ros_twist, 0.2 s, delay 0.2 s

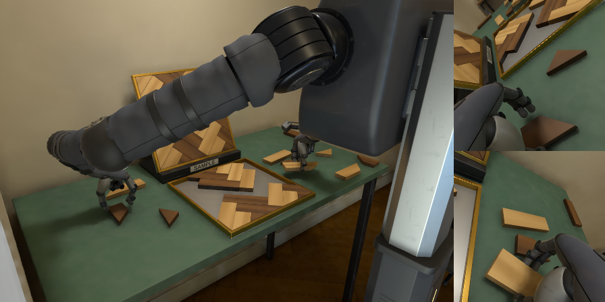R 337 -237 848, 0 0 -100, 82 -58 0, 39, tips 15 19 125, 24 74 126, 6 74 125, -10 42 56, -22 42 51. L 536 337 838, 0 0 -100, 8 100 0, 51, tips 15 -14 125, 24 -80 125, 7 -80 125, -10 -40 66, -22 -39 59. Base. Camera -254 657 1339, 67 -63 -39, -68 -73 1

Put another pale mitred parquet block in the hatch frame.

right_twist: {linear: {x: -0.001, y: 0.000, z: -0.088}, angular: {x: 0.00, y: 0.00, z: 0.00}}
right_gripper: {position: 0.025}
right_thumb: {thumb_x: 0.005, thumb_y: -0.020, thumb_z: 0.001}
right_index: {index_x: 0.003, index_y: 0.009, index_z: 0.003}
right_middle: {middle_x: 0.001, middle_y: 0.006, middle_z: 0.002}
right_ring: {ring_x: 0.000, ring_y: 0.000, ring_z: 0.000}
right_little: {little_x: 0.000, little_y: 0.000, little_z: 0.000}
left_twist: {linear: {x: -0.082, y: -0.231, z: 0.081}, angular: {x: 0.01, y: 0.00, z: 0.44}}
left_gripper: {position: 0.051}
left_thumb: {thumb_x: 0.000, thumb_y: 0.000, thumb_z: 0.000}
left_index: {index_x: 0.000, index_y: 0.000, index_z: 0.000}
left_middle: {middle_x: 0.000, middle_y: 0.000, middle_z: 0.000}
left_ring: {ring_x: 0.000, ring_y: 0.000, ring_z: 0.000}
left_little: {little_x: 0.000, little_y: 0.000, little_z: 0.000}
cmd_vel: {linear: {x: 0.000, y: 0.000}, angular: {z: 0.00}}
